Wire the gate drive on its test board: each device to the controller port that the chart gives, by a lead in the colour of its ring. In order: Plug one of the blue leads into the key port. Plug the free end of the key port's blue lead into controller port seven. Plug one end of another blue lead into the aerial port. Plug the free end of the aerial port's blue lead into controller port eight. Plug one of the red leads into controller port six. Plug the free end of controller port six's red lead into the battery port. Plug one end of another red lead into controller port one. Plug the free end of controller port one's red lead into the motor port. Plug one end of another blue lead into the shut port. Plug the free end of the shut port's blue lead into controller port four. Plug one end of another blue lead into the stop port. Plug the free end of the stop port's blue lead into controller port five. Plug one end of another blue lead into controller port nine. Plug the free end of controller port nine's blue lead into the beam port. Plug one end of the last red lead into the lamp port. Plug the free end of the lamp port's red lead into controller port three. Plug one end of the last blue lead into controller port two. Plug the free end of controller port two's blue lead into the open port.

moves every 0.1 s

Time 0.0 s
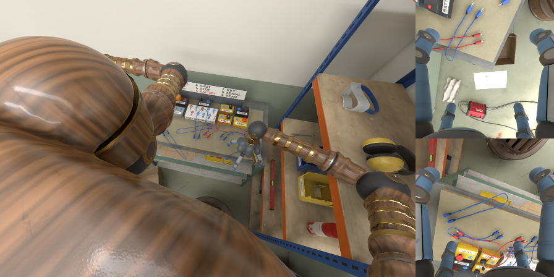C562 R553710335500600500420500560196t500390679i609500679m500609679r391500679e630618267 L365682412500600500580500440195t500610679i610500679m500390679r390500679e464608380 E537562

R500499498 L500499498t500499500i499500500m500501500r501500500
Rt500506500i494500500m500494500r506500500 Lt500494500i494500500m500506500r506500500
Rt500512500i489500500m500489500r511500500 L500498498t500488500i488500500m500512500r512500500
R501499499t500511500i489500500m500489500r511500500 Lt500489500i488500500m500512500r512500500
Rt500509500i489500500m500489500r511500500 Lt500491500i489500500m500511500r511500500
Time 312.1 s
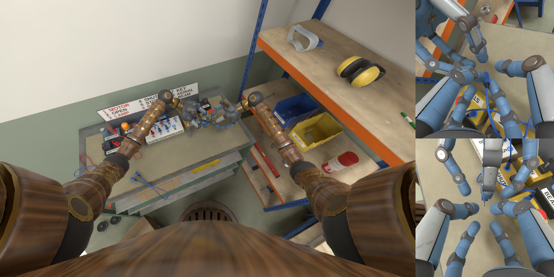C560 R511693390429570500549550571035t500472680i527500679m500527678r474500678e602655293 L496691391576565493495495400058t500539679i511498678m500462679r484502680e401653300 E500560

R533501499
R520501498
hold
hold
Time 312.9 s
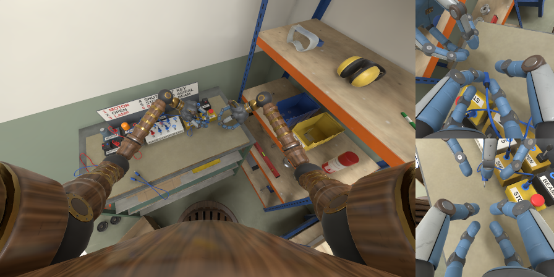C560 R522694390429570500549550571034t500473679i526500679m500527678r474500678e605655291 L496691391576565493495495400058t500539679i511498678m500462679r484502680e401653300 E500560

Li503506502r511495496
Lt500486502i504507503m500511501r515493494
Lt500483496i499505500m500511500r516496492
Li493500497m500511500r514500492
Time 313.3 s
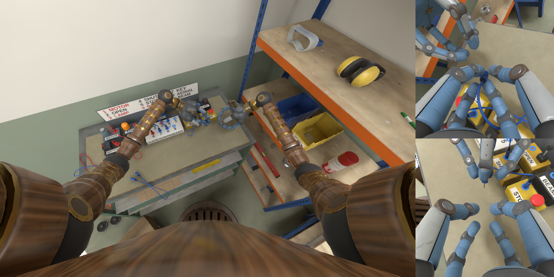C560 R522694390429570500549550571034t500473679i526500679m500527678r474500678e605655291 L496691391576565493495495400028t500521682i519506683m500474681r492495678e400653300 E500560

R500499499 Li486493492m500511499r508506494
Lt500493498m500511498r501512497
Lt500496499r494507503
Lt500493497r492510503
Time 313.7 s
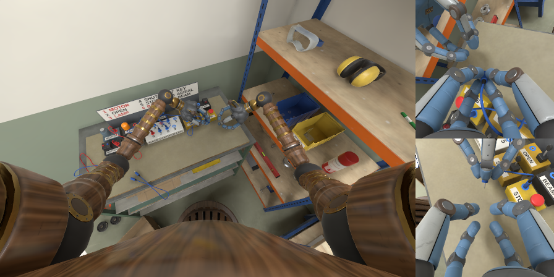C560 R522694390429570500549550571034t500473679i526500679m500527678r474500678e605654291 L496691391576565493495495400011t500515681i516500680m500485680r487498679e400653300 E500560

Lt500490495r495511502
Lt500489494m501505498r500510500
Lt500488493m503509495r504502498
Lt500489493m505512493r505495498
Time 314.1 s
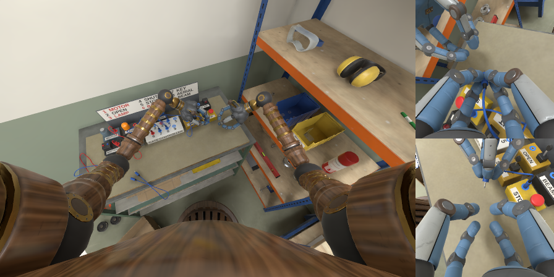C560 R522694390429570500549550571034t500473679i526500679m500527678r474500678e605654291 L496691391576565493495495400009t500512679i513497679m498484681r483508681e400653300 E500560

Lt500499500i500503500m502505498r507492498
Lm501504498r508494498
Lt500497498i494503497m501510495r508496495
Lt500487492i481501489m500521488r518498488
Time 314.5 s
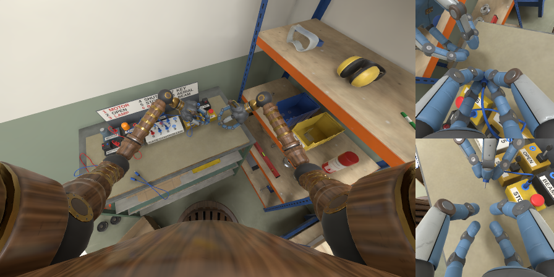C560 R522694390429570500549550571034t500473679i526500679m500527678r474500678e605654291 L496691391576565493495495400010t500513680i514499680m500483681r486503681e400653300 E500560

Lt500483489i474500484m499527483r524498484
Li476500484r523499485
hold
Lm501526484
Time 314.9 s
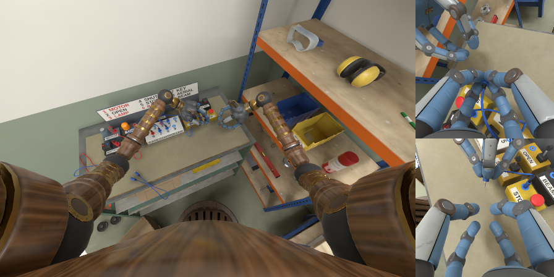C560 R522694390429570500549550571034t500473679i526500679m500527678r474500678e605654291 L496691391576565493495495400008t500511678i512497678m498484680r486504679e400653300 E500560

Li478502486
hold
hold
R499499499500500494500 L497492500498498502500
R499498499500500487500 L491485503496496506500
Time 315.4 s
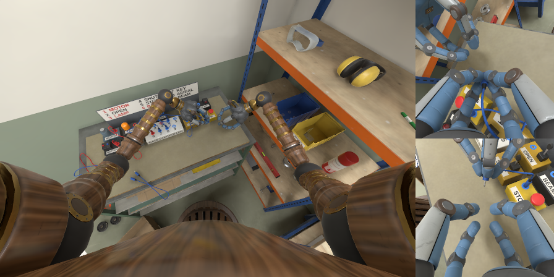C560 R522694390431573499551549571034t500473679i526500679m500527678r474500678e605654292 L496690391575566493497494400008t500511678i512497678m498484680r486504679e400652300 E500560

R497497498500500476500 L475483510491490514500t500484490i476501484m503528482r524498485
R496497498500500466500e504468544 L459485517485483521500t500482489i473501482m503531480r527498483
R494498499500499461500e496461556 L451489522483476526500t500480486i471502479m503533477r530498480
R495498500501500462500e484462557 L451494522484472530500t500479486i469502478m503535476r531498479
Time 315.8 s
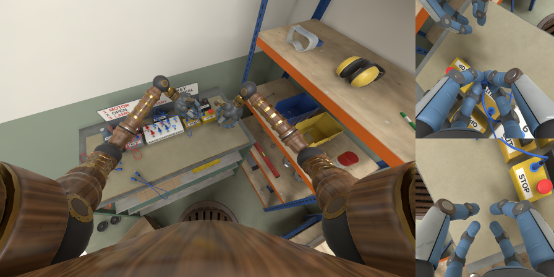C560 R522694390470595499567522571035t500473679i526500679m500527678r474500678e606643308 L480685398555583494525477406007t500511678i512497678m498484680r487505679e394642310 E500560

R496497500501500472500e481472543 L453497521487469531500
R499497499501500483500e484481528 L454496520490467531500
R501498498500500492500 L454498520494466532500
R501498498500500497500 L454503520497467531500e510473528
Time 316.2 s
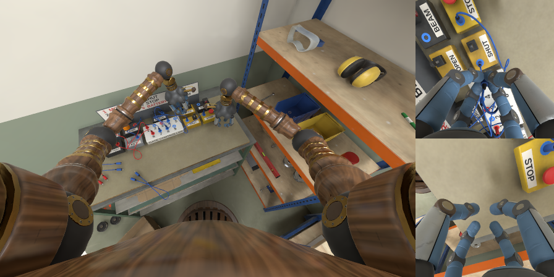C560 R523694390499600500570500571035t500473679i526500679m500527678r474500678e601634320 L458685408514599496574487434007t500511678i512497678m498485680r487505679e393629322 E500560

L458519516500471526500e512484519
L465533512502477521500i470503478m502535475r532495477e514495511
L479532505502488513500
L491522501
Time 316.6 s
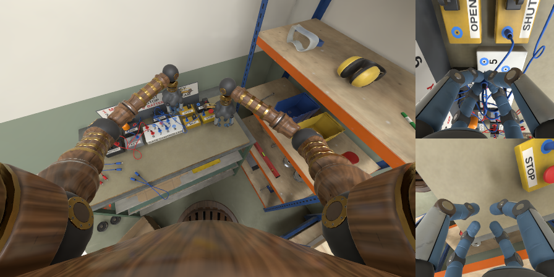C560 R523694390500600500570500571035t500473679i526500679m500527678r474500678e600634321 L442694413486599496592511462007t500511678i512497678m498484680r487504679e397625327 E500560

L498512498501500501500
Lt500482488i473503481m502532479r529496480
Lt500486491i478503486m502526484r524496485
hold
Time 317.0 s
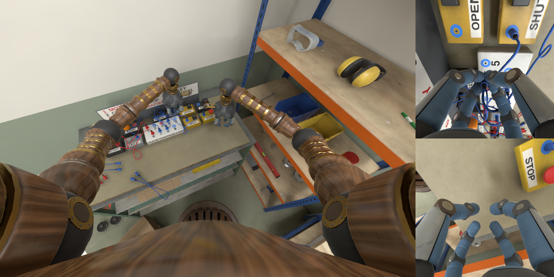C560 R523693390500600500570500571035t500473679i526500679m500527678r474500678e601634321 L441698414484599497592514463007t500511678i512497678m498484680r487504679e397627326 E500560

hold
hold
hold
hold
hold
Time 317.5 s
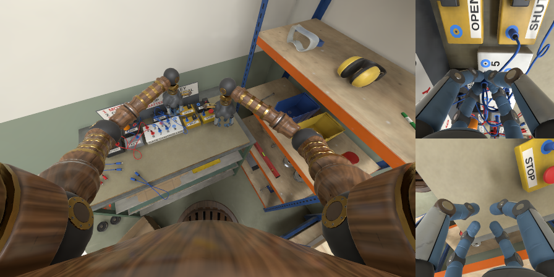C560 R523694390500600500570500571035t500473679i526500679m500527678r474500678e601634321 L441699413484599497592513463008t500512678i512497678m498484680r487504679e397627326 E500560

hold
hold
L500507499
L500514498
L500514498
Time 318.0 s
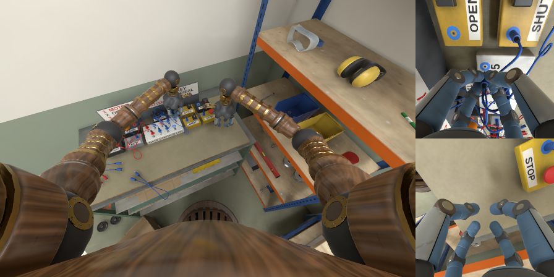C560 R523694390500600500570500571035t500473679i526500679m500527678r474500678e601634321 L441703413485599497592513463008t500512678i512497678m498484680r487504679e398628325 E500560

L500510499
L500508499
L500507499
L500505498
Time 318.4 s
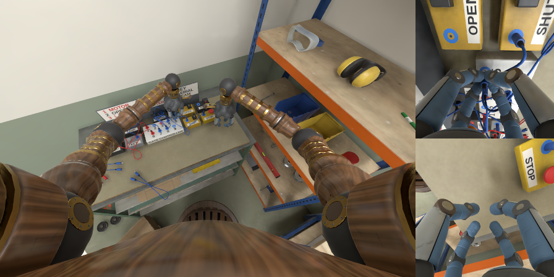C560 R523694390500600500570500571035t500473679i526500679m500527678r474500678e601634321 L441707414484599497592513463008t500512678i512497678m498484680r487504679e399629325 E500560

L500504498
hold
Lt500483489i475503483m502529481r527496482
Lt500481488i472503481m502532478r530496480
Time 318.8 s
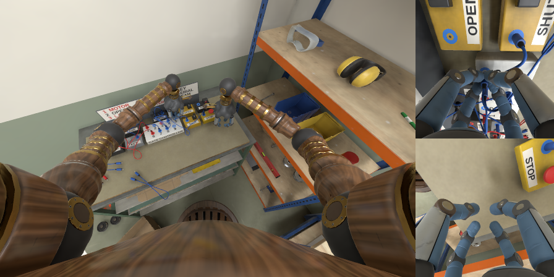C560 R523694390500600500570500571035t500473679i526500679m500527678r474500678e601634321 L441707414484599497592514463007t500511678i512497678m498484680r487504679e399630325 E500560

Lt500479486i469503478m502535475r532496477
hold
hold
hold
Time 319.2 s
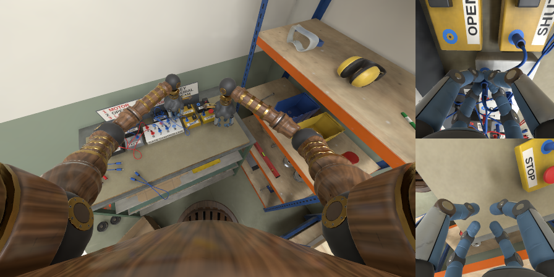C560 R523694390500600500570500571035t500473679i526500679m500527678r474500678e601634321 L441707414484599497592514463007t500511678i512497678m498485680r487505679e400630325 E500560

Lt500472479i460503466m502545463r542495465
L500502498t500470477i457503463m502547460r544495462
L500506498t500470477r545495462
L500510498
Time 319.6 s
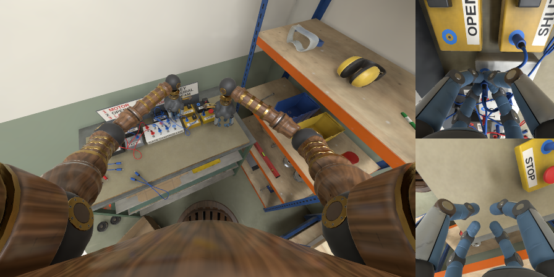C560 R523694390500600500570500571035t500473679i526500679m500527678r474500678e600634321 L441708414484599497592514463006t500510677i511496678m497485680r488506678e400630325 E500560

L500511498
L500511498e504499503
R500500499 L500514498
L499515498
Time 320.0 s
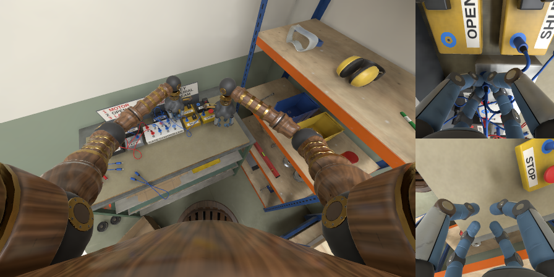C560 R523694390500600500570500571035t500473679i526500679m500527678r474500678e600634322 L441710415484599498592514463004t500509676i506491675m489485679r488508678e400630326 E500560

hold
hold
Lt500473480i464509467
hold
Li465508468m510546461r544492463
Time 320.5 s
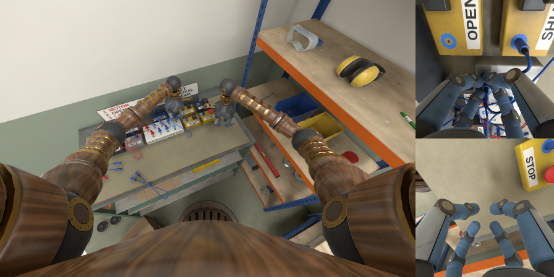C560 R522694390500600500570500571035t500473679i526500679m500527678r474500678e600634321 L441710415484599497592514463003t500508676i505491675m487485679r488509678e400630326 E500560

L498506496t500482487i475508478m510537472r533492474
L498501496t500500498i497507495m510515490r511493492
L498500496t500513503i515507503m510495499r492493500
L498499495501500499500t500514503i518507505m510492500r490492501
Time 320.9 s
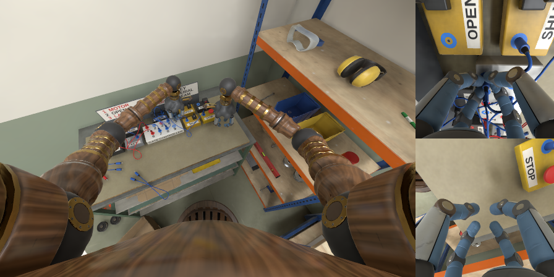C560 R523694390500600500570500571035t500473679i526500679m500527678r474500678e600634320 L441710414484599497592513463008t500512676i509494674m491484678r485509678e400630325 E500560

L498493496501500496500i518505505m509491500r490491501
L497486497502500492500t500507502i509504503m507493501r491493502
L496483498502500490500i502502501m503498501r493495502
L496484498502500490500t500500501i498501500
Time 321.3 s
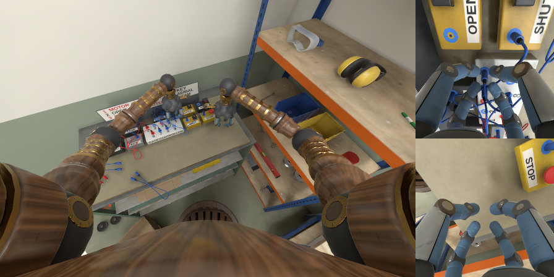C560 R523693390500600500570500571035t500473679i526500679m500527678r474500678e601634321 L440706413495600499593505463029t500524679i525500679m501476679r475498679e395632321 E500560

L498490499501500494500t500498500
Lt500498499m499501500r499500500
hold
Lr501501500
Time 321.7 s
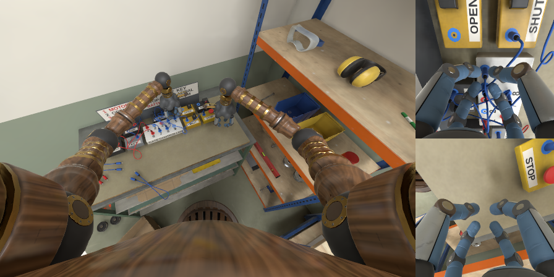C560 R523693390500600500570500571035t500473679i526500679m500527678r474500678e601634321 L440703413500600500593500463026t500523679i523500679m500477679r474497679e394632319 E500560

Lr501501500
Lt500498500i497500500m500503500r502502500
Lt500492500i491500500m500508500r508502500
Lt500490500i494500500m500510500r512501500
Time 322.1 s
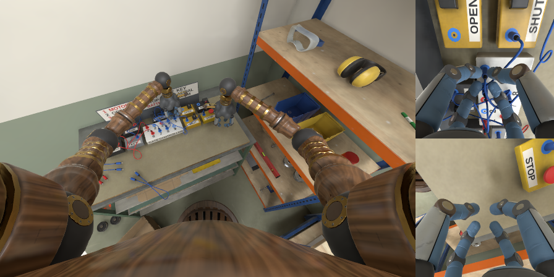C560 R523693390500600500570500571035t500473679i526500679m500527678r474500678e601634321 L440703413500600500593500463017t500518679i519500680m500481679r478500680e393632319 E500560

Lt500495500i494500499m500506499
Lt500496500i495500499m500505499
Lt500494497i489500495m500509495r509500495
Lt500483490i475500485m500524485r523500484
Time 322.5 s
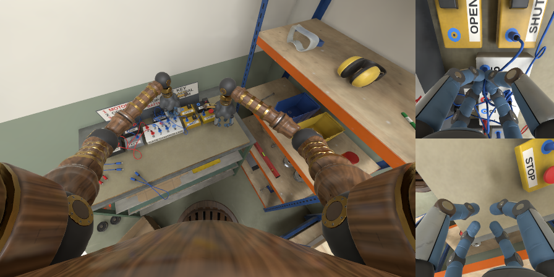C560 R523694390500600500570500571035t500473679i526500679m500527678r474500678e601634321 L440703413500600500593500463003t500511678i511500678m500488677r488500678e393632319 E500560

Lt500475483i465500473m500535474r535500473
Lt500482488i474500482m500527481r527500481
Lt500488492i482500488m500520488r519499488
Lt500492495i487500492m500514492r512499492
L500500499t500495497i493500496m500509495r506499496
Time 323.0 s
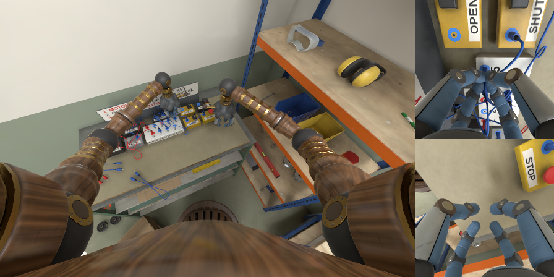C560 R523693390500600500570500571035t500473679i526500679m500527678r474500678e601634321 L440704413500600500593500463001t500510677i509500677m500490677r490501677e393632319 E500560

L500503499t500497499i496500498m500505498r503499498
L500507498
L501510498
L501514498t500496497i495500497m500507496r506498497e505499503
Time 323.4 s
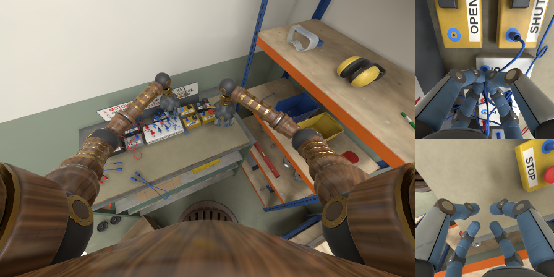C560 R523693390500600500570500571035t500473679i526500679m500527678r474500678e600634321 L440704414500600501593500463002t500511678i509500677m500489677r489502677e394633320 E500560

L500516498t500495497i493500496m500508495r507498496
L500516498t500494497i492500496m500509495r508498496
L500516498t500493497i491500495m500510495r509498496
Lt500493496i490500494m500511494r510498495
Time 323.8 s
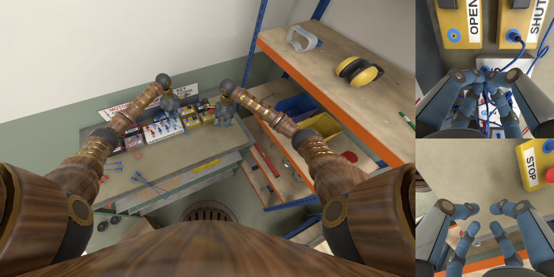C560 R523694391500600500570500571035t500473679i526500679m500527678r474500678e600634322 L440705415500600501593500463001t500510677i510500677m500489677r489502676e393632321 E500560

Lt500492495i489500493m500513493r512498494
L500514498t500491495i488500493m500514493
L500509498i486500492m500515492r514498493
L500503498t500490494m500516491r515498492
L500500498t500489493i484500490m500517490r516498491
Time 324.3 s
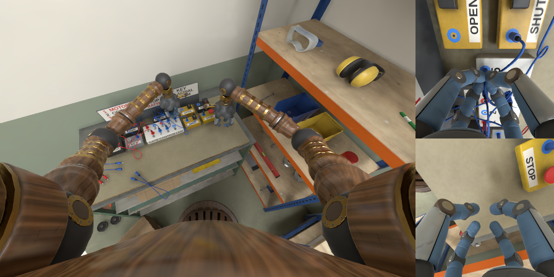C560 R523694391500600500570500571035t500473679i526500679m500527678r474500678e600634322 L440705415500600500593500463001t500511677i509500677m500490677r489502676e394632321 E500560

L500499498t500488493i483500489m500518489r517498490
Lt500487492i482499489m500519488r518498489
Lt500486492i481499488m500520488r519498488
Lt500486491i480499487m500521487r520498487
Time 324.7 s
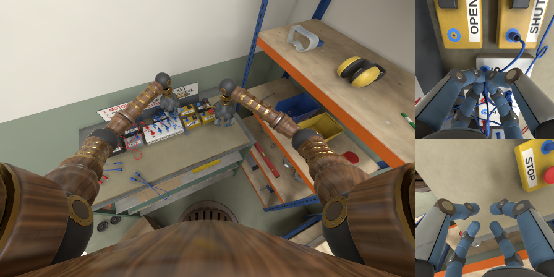C560 R523694390500600500570500571035t500473679i526500679m500527678r474500678e601634321 L440704413500600500593500463001t500511678i509500677m500490677r489502677e393632319 E500560

Lt500485490i479500485m500522485r521498486
R500496499t500498500i503500500m500503501r497500501
R500480499t500492500i509500500m500508501r491500501 L500501498t500492494i488499491m500513491r513498491
R501464499t500489499i512500500m500512500r488500500 Lt500506499i504499498m500497498r497498498
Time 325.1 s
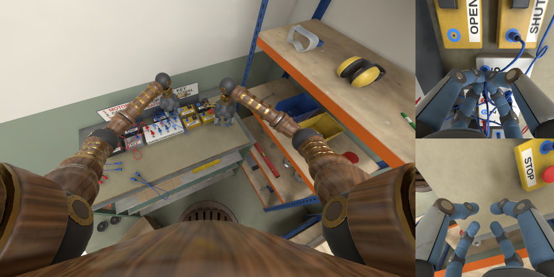C560 R523690390500600500570500571040t500470679i529500679m500529679r471500679e601633321 L440705413500600500593500463001t500511677i509501677m500490677r490502676e393632319 E500560

R500472499t500491500 L500501498t500515501i516499502m500485502r485498502
R500490499 Lt500517502i518500503m500482503r483498503
Lm500484503r483499504
L500497499t500504501i506500502m500493501r488499503
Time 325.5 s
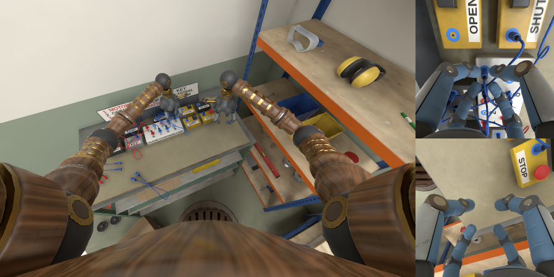C560 R523683390500600500570500571058t500461679i538500679m500539678r462500679e601631323 L440705413500600500593500463033t500527678i525500678m500474679r475500678e394633319 E500560

L500493499m500499501r492499502
L500485499t500499500m500501500
L501465499e495487509
L501448498r499499500e492481512
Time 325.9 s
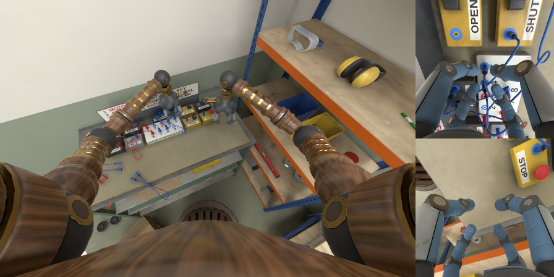C560 R523683390500600500570500571058t500461679i539500679m500539678r462500679e601631323 L440697413500600500593500463035t500527679i527500679m500473679r468500680e392630320 E500560

L500453499r501499500e494482511
L500470499r504500499
L501486499r505501499
Lr504501499
